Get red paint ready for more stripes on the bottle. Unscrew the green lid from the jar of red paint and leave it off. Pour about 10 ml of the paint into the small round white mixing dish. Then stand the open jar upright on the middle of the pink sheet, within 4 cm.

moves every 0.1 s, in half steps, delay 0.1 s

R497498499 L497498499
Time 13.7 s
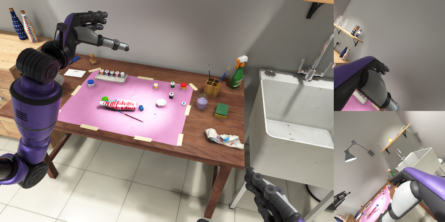C543 R542632316434517573575501567168t526482716i537682718m507683719r478684713l451681680e516696155 L447593467577527557553523418168t526518716i537318718m507317719r478316713l451319680e364693372

L497498499
Li501500500m501500500r500518502l500504502
Li503500500m502500500r501572489l503539511
Li504500500m503500500r503603448l510593492
Lm503500500r504589407l513606444
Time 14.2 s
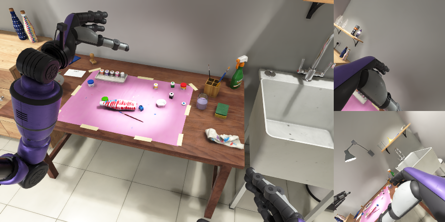C543 R542632316434517573575501567168t526482716i537682718m507683719r478684713l451681680e516696155 L447593467577527557553523418168t526518716i538318718m508317719r478342714l452330685e364693372

Lr504541418l508566419
Ll504519435
Ll500499477
Rt500501500i500499500m500499500r500499500 Lt500499500i501502501m500501500r500500496l501500491
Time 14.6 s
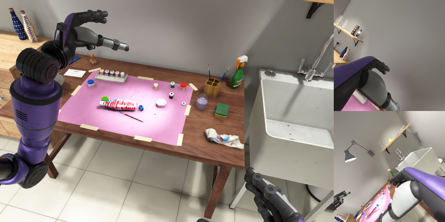C543 R542632316434517573575501567168t526482716i537682718m507683719r478684713l451681680e516696155 L447593467577527557553523418168t526519716i541318718m511317719r482430619l462432613e364693372

R495500513499500498500t500509501i500491501m500491500r500491500l500494504 L493508505502504504500t500491502i501512501m500509500r500500498
R491502534497498497500t500512501i500486501m500488500r500488500l500491505 L486526513501512513500t500487502i500515501m500512500
R483504562492496497500t500516501i500486500m500488500r500488500l500493504 L475546522503522523500t500486501m500512500
R481504581489496494500t500513500i500488500m500488500r500488500 L465562531505530531500i500510499m500512500e355486509
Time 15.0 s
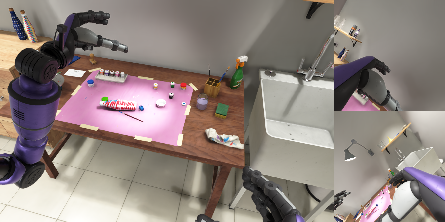C543 R542633319434518573574501567158t526490717i537673720m507675719r478676713l451675683e517695158 L446596468578530554548526416159t526512717i542330720m511325719r483430616l463432605e358693373

R478506590488496492500t500513500i500488500m500488500r500488500l501492504 L461572535506534533500i500511500m500512500e338472510
R477506597488498492500t500513500i500487500m500488500r500488500l501490504 L459576536506534534500i500512500m500512500
R478510599488498492500t500514500i500488500m500488500r500488500l500490504 L461578535505534537500t500498498i500513500m500512500
R478506599488498492500t500512500i500488500m500488500r500488500l500493503e542452582 L461578537505532537500t500490500i500512500m500512500
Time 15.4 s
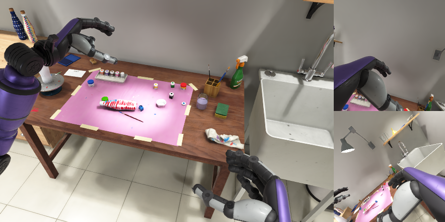C543 R538635339431527567570504571126t526506717i537656719m507660719r478661713l452666687e525690176 L440613474580549535516538409135t526502718i541343719m511340719r483430616l463432605e322687375

R477506597487500490500t500511500i500488500m500488500r500488500l500490502e558436568 L461578537507532536500t500488500i500512500m500512500
R478508599487502490500t500510500i500488500m500488500r500488500l500483502e564428561 L463578536507532536500t500488500i500512500m500512500
R480510598487502490500t500509500i500488500m500488500r500488500e544436575 L465578535505530537500t500489500i500512500m500512500
R482510598487502490500t500509500i500488500m500488500r500488500l500489500e516448591 L467580534505530537500t500489500i500512500m500512500
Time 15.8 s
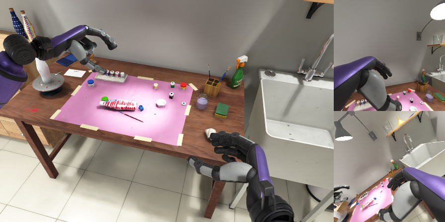C543 R533638361428536560566508575096t526521718i537641719m507645719r478645713l452651691e537676191 L432632481569570517478542412108t527491718i541358719m511355719r483430616l463432605e295669379

R478508599490502491500t500509500i500488500m500488500r500488500l500490500e500452598 L469580533505532537500t500489500i500512500m500512500
R476506600490502491500t500509500i500489500m500488500r500488500l500490500 L471582533505532537500t500489500i500512500m500512500e484418557
R478508599489502490500t500509500i500495500m500489500r500489500l500489500 L472584532505530537500t500489500i500505500m500512500
R478508599489502490500t500509500i500496500m500495500r500495500l500491500 L475588528505530537500t500489500i500505500m500505500
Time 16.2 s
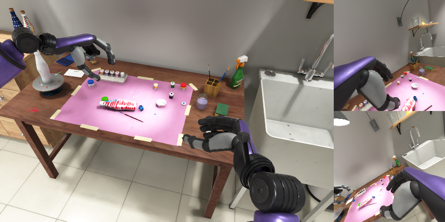C543 R528641383428545552563512577069t526532718i537626719m507630719r478630713l452636691e540664212 L425651488549587504444534424079t526477718i541374719m511370719r483430616l463432604e284651388

R475506598489502490500t500498500i500499500m500499500r500497500l500495500e485432596 L477588528507530536500t500489500i500503500m500505500
R476506596489504490500t500504499i500495499m500498499l500497500e504410583 L478588525507530536500t500489500
R481506581492504491500t500503500i500499500m500498500e513404564 L480588520508528534500t500499500i500501500m500501500
R490504561494506492500t500508499i500497499e508418549 L483584516507526532500t500494499i500504499m500504499r500499498l500499498
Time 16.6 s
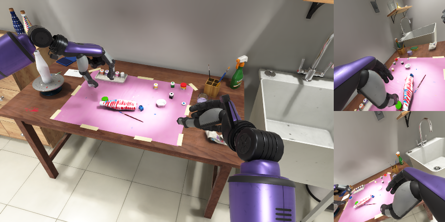C543 R523644405428553544560517578060t526537717i537622719m507624719r478624713l452628691e540647232 L420672494523597497419517444059t527464718i541379719m511378719r483430616l463432604e285635400

R496500535t501514498i500494499m500497499e501452532 L483572512507522525500t500496500i500501500m500501500r500499500l501500500e539448548
R500498511500508496500t500502500i500499500m500499500e498484514 L482554510508516518500i500499500e536478532
Rt500496501i500503501m500501500e496498506 L486532504506510508500t500499500i500499500r500500501l501500501e526498519
Rm500501501 L491510500t500491498i500504499m500504499r500500497l500499497
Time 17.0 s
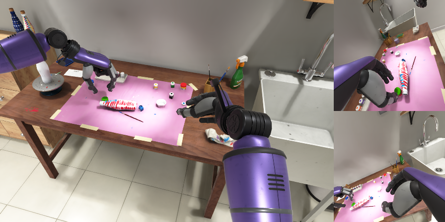C543 R522646415430557542561518577043t527549716i537617718m507621718r478623713l452627691e541635239 L416689497500600497408499461052t527459718i541381719m511380719r483429615l463432604e291623409

R497498497 Lt500498500i500500501m500499500r500501500l500500499
Ri500501500 L495500493504498498500i500499500r500500501l500500501
hold
Li500499500
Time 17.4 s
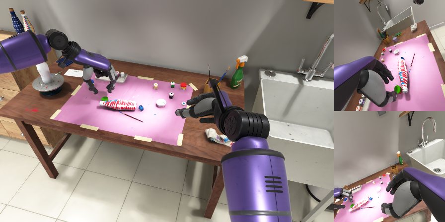C543 R522646414431558544563517576054t527542718i537622719m507622719r478623713l452627691e542635238 L415691498500600499407500462049t527455717i541381720m511380719r483430615l463432603e291622409

hold
L494496496
R497494497 L491496495
L493496494
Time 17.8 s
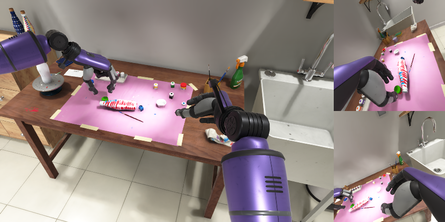C543 R522646414431557544562517576054t527541718i537622719m507622719r478623713l452627691e542635238 L415691498500600500408500462051t527456718i541380720m511379719r483430616l463431605e290622409

hold
hold
hold
L496514495
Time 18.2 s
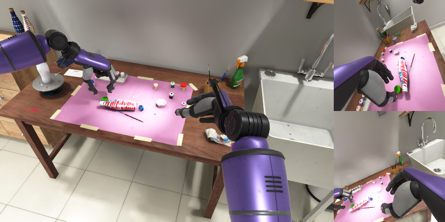C543 R522645414431557544563517576054t527541718i537622719m507622719r478623713l452627691e542635238 L415690498500600500408500462051t527456718i541380720m511379719r483430616l463431605e290622408

L498530495
L500544496
L498546496
L498540495
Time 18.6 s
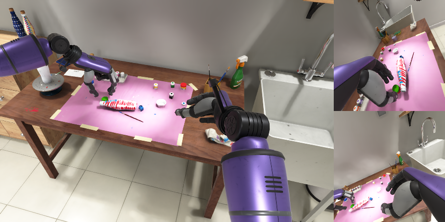C543 R522645414431557544563517576054t527541718i537622719m507622719r478623713l452627691e542635238 L415696498499600499407499462051t527456718i541380720m511379719r483430616l463431605e291625408

L496530495e521522504
L497524497502498499500e519516505
L494518496
L494510496
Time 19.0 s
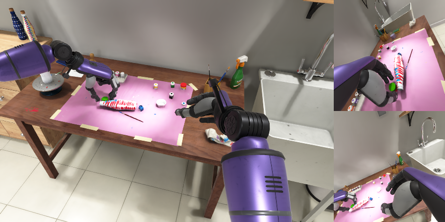C543 R522645414431557544563517576054t527541718i537622719m507622719r478623713l452627691e542635238 L416704498499600500408499462051t527456718i541380720m511379719r483430616l463431605e292627408

hold
R498496496
hold
L497498497t500496500i500505500m500504500
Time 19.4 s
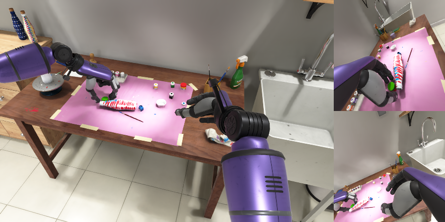C543 R522645414431557544562517576054t527541718i537622719m507622719r478623713l452627691e542635238 L416706498500600500408500461051t527456718i541380720m511379719r483430616l463431605e292628407

Lt500495500m500505500
Lt500495500i500506500
Lt500496500i500506500m500505500
Lt499496500i500506500m500505500
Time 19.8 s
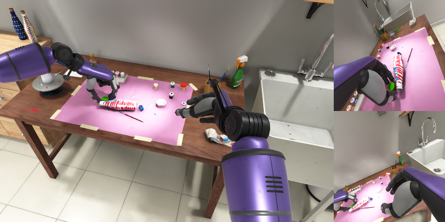C543 R522645414431557544563517576054t527541718i537622719m507622719r478623713l452627691e542635238 L416705498499600500408499461042t527452718i541385720m511384719r483430616l463431605e292628408

Lt499496500i500506500m500505500
Lt500496500i500506500m500505500
Lt500496500i500506500m500505500
Lt500501500i500501500m500505500
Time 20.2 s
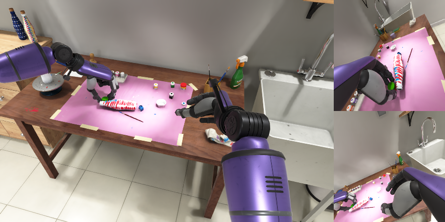C543 R522645414431557544562517576054t527541718i537622719m507622719r478623713l452627691e542635238 L416705498500600500408500461032t526448718i542391720m511389719r483430616l463431605e292628408

Lt501495499i499503499m500501499r500500499l501500499
Lt501485496i499507497m500504497r500500495l501500496
Lt502477493i498511496m500507496
L494496496t501482495i499509497m500506497r500500495l501499495
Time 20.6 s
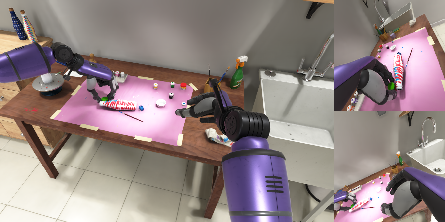C543 R522645414431557544562517576054t527541718i537622719m507622719r478623713l452627691e542635238 L416705498499600500408499461029t526448718i541393720m511391719r483430614l463431603e292628408

L494478496t502483496m500507498r500500495l501499496
L494456496i498510497r500499495l501499496
L494428496t502481495i498511497m500508497r500499495l501499496
L499410492498502501500t502478494i498512497m500509497r500499495l500499496
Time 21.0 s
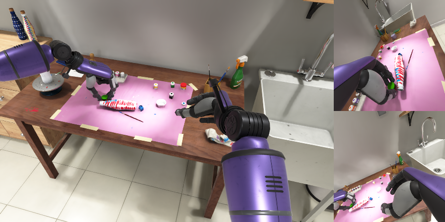C543 R522645414431557544562517576054t527541718i537622719m507622719r478623713l452627691e542635238 L416701498500600500408500461028t526446717i542393719m511391719r483430608l463430598e291626408

R495500498503500503500e495498509 L514410477498510501500t502477493i498513496m499510496r499499495l500499496
R494506501504498505500e498498505 L532422460498518501500r499499495l500499496
R496510500503498507500e496500506 L546446449498524501500r499499496l500499496
R496508500503500507500e493502505 L552466449498528501500m500510496r500498497l500499497
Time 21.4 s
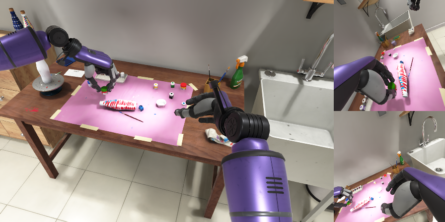C543 R521646415429556544561517577054t527541718i537622719m507622719r478623713l452627691e542635237 L420683494500600500405500468027t526446717i542393720m510392719r483429602l462428592e291619411

R492510501506500508500e491506504 L559474446499530498500e582562523
R488514503507498510500e488510507 L567470438500532496500r500497498l500499499e592582521
R490516502506498513500e488512507 L574472430498534496500
R490518502507498516500e490510507 L577470431499534498500
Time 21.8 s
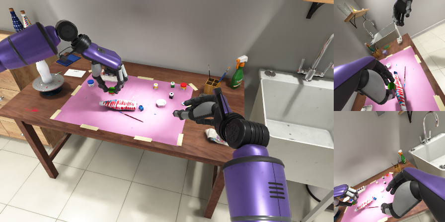C543 R520648415425549545559518579054t527541718i537622719m507622719r478623713l452627691e543637236 L434677482499600500400499491027t526446717i542393720m511392719r483427599l462427590e302625415

R488518503509498516500e489508505 L577466431498536496500
R486522504509498516500e486510508 L577466431498536496500
R486520504509498516500e483512512 L577468431498536496500
R490522502507500516500e480512513 L578468429498536496500
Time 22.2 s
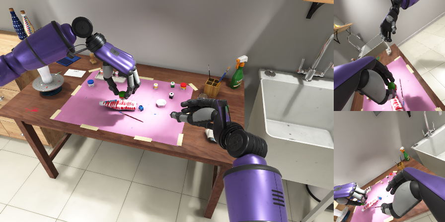C543 R517652417419536546554519582055t527541718i537622719m507622719r478623713l452627691e542640234 L450670467498600501402498518027t526446717i542393720m511392719r483426598l461427589e320631419

R490520502507500516500e477512517 L579468430498534495500
R486520504509498516500e472514521 L577466431498534496500
R485524505506498515500e467516525 L575472432498534496500
R487522506506500515500e464516527 L576472434498534496500e617498508
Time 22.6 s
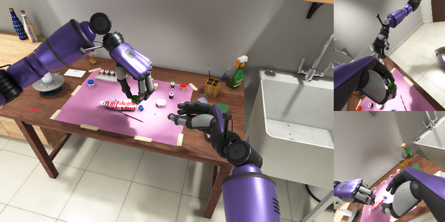C543 R514656418414523545550520584055t527541718i537622719m507622719r478623713l452627691e540644235 L468664452499600501411498545027t526446717i542393720m511392719r483426598l461427589e341634423

R486516504508500514500e462514528 L571470434499532498500e616490506
R486516502506500515500e457514532 L570466435499532498500e620492500
R486518504506500513500e456512535 L567474438498530496500e615494493
R488516503505500511500e461506535 L557480451498524496500
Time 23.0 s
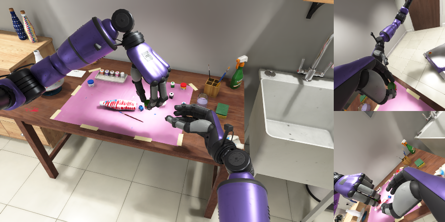C543 R511660420411510545546520587055t527541718i537622719m507622719r478623713l452627691e534648237 L484658437498600500426499567027t526446717i542393720m511392719r483426598l461427589e363632424

R489512500504500509500e466502537 L537484464498516496500t504477494r499499499
R489506500503500507500e470496535 L516488482
R491504500502500505500e476490530 L502496495499500498500
L496498500
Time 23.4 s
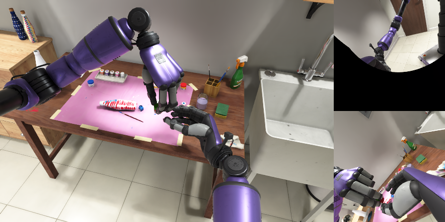C543 R509663421410501544543520588055t527541718i537622719m507622719r478623713l452627691e529651240 L494655429499600500436499577027t527446717i542393720m511392719r482425598l461427589e376631423

hold
hold
hold
hold
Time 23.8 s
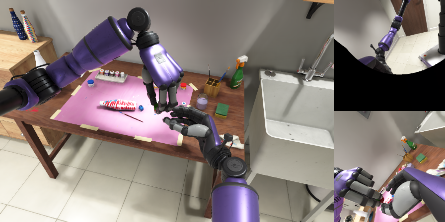C543 R509663421410499544543520588055t527541718i537622719m507622719r478623713l452627691e528651240 L493655429499600500436500577027t527446718i542393720m511392719r482425598l461427589e376631423

R481498506499500498500e483480531
R462496517e481472537
R449492523497502499500e483472540
R449494523e486468537
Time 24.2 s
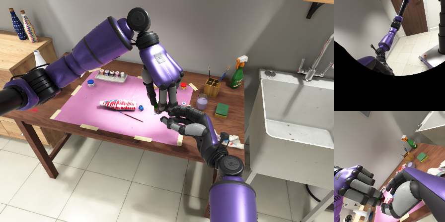C543 R505664423410499543542520588055t527541718i537622719m507622719r478623713l452627691e528650242 L493655429499600500436500577027t527446718i542393720m511392719r482425598l461427589e375631423

R459498516e485470535
R470496511e483476531
R485496505t501502500e483482527
R495496498e484490522
